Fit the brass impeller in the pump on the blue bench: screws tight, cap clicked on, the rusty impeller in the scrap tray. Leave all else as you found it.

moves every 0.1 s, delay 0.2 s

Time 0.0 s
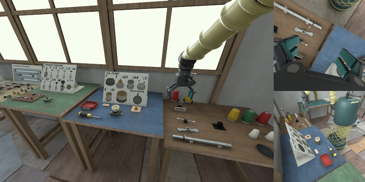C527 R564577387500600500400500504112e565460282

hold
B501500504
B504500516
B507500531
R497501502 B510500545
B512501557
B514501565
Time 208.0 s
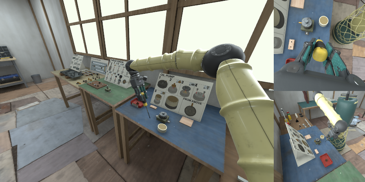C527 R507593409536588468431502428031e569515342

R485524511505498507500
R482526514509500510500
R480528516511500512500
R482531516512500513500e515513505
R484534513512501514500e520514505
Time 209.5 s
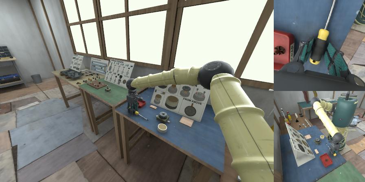C527 R491628421500600499436500423052e578530348

hold
R500496499
R500491499
R502486498501502500500
R505482495500505500533
R513481488500511500500e514483489
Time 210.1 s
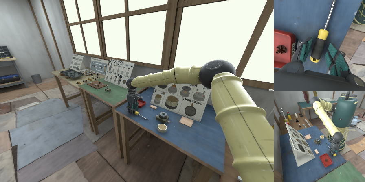C527 R491625421500600500435500424052e578528347

R521482481500518500500e522479485
R530487473500526500500e528475480
R536491468499531500500e531472475
R540494464499534500500e531470471
R541494463499536500500e530470469
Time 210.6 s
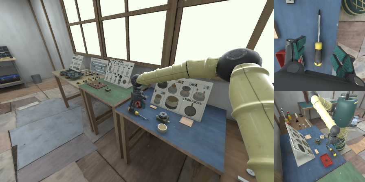C527 R504617409500600501411500455085e591515337

R542495462499536499500e529471467
R542495463499536499500e527472466
R541495463499536500500e525473464
R540495463499536500500e522474463
R536496467499532499500e518477466
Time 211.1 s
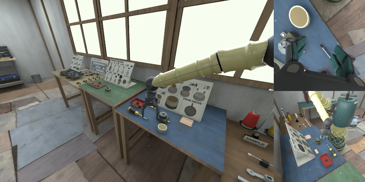C527 R525615391500600501401500514085e604502323

R531496473499526499500e514481471
R521498481499518499500e509487480
R513499488499512500500
R506499495499506500500
hold
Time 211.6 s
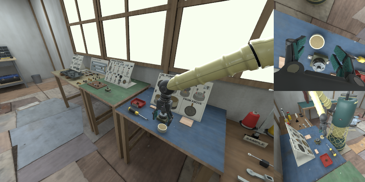C527 R541613377500600501419499559085e613491306

hold
hold
hold
R500505500
R500512500
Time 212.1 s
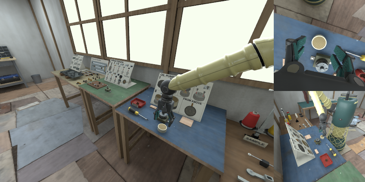C527 R542613376500600500421500562085e614490305

R500521500500500499500
R500527499e493508514
R500527500e496510514
R501523500
R500515500
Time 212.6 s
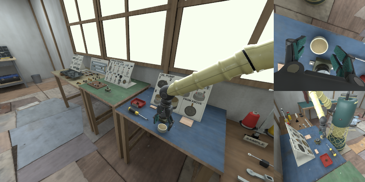C527 R542623376501600500421501562085e612492309

R499508499
hold
hold
R500500500500500500460
R500500500500500500460
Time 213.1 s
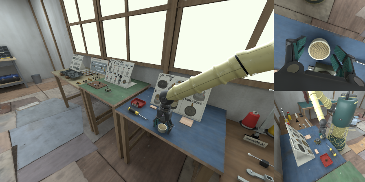C527 R542629376500600500421500562085e610495313

R500500500500500500460
R500500500500500500460
R500500500500500500490
R499500500500500500490
R499500500500500500490
hold
R500500500
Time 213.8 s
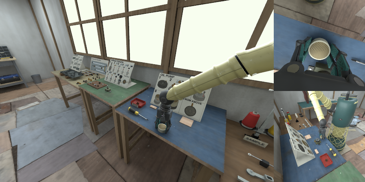C527 R542629376500600500421500562057e610495313

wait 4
R500496500
R500490502
R501481506e506497493
R502474510e508497491
R504469517e506497492
R506469524e504499496
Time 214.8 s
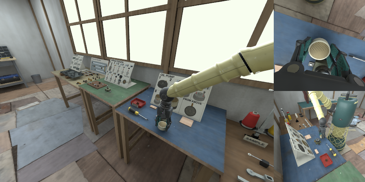C527 R543623378500600500421500562057e611494311

R507475530e502503502
R507484533e499507508
R507492533e497509511
R507497530e496509512
R505501521e497507510
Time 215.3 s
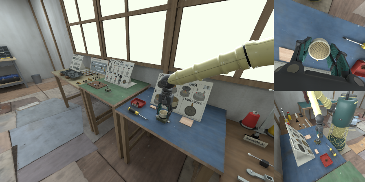C527 R546610393500600499421500562057e613494310

R503502513e498505506
R502501506
hold
hold
hold
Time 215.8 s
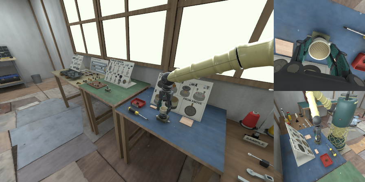C527 R548610401500600500421500562057e612498314

R499503500
R500506500
R500509500
R500512499
R500512499
R500510500
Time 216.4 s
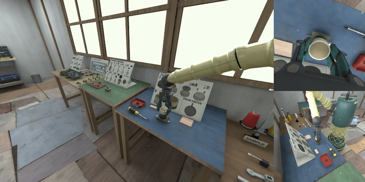C527 R548613401500600500421500562057e611499316

R500508500
R500507500e502504503
R500507500e502505503
R500506500e501503503
R500507500
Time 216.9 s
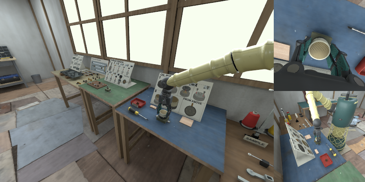C527 R549618401500600500421500562057e611501318

R499508500
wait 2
R500505500
R500503500
R499501500
R499499500
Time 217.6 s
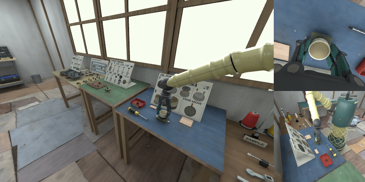C527 R549619401500600500421500562057e611501318

R499498500
hold
hold
R500499500
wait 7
R500500500500500500523
hold
